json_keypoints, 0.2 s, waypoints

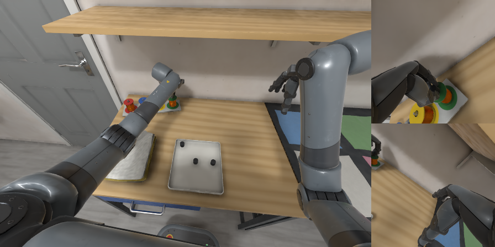R 555 -252 1093, 0 0 -100, 100 0 0, 96, tips 17 -13 122, 29 106 123, 6 107 125, -18 107 121. L 778 190 896, 1 0 -100, -100 -8 -1, 12, tips 16 -32 123, 25 -60 125, 6 -61 124, -14 -43 56. Base. Head 9 49. Camera 127 12 1401, 65 10 -75, 15 -99 0
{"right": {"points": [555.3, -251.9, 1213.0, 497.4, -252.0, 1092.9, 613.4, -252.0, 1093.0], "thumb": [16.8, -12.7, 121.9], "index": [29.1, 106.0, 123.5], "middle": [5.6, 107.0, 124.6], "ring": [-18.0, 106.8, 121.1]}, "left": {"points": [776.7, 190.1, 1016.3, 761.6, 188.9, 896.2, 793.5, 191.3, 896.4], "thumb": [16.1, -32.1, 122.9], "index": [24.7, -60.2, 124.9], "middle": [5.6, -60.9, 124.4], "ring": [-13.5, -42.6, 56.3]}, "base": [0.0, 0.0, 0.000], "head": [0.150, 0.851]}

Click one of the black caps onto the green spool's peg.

{"right": {"points": [556.1, -252.2, 1212.4, 498.1, -252.3, 1092.4, 614.1, -252.2, 1092.4]}, "left": {"points": [775.5, 190.8, 1013.0, 765.3, 190.0, 893.1, 785.7, 191.5, 893.0], "thumb": [21.1, -59.1, 111.9], "index": [23.6, -43.7, 118.6], "middle": [5.6, -47.8, 117.9], "ring": [-13.4, -42.6, 56.2]}, "head": [0.153, 0.851]}
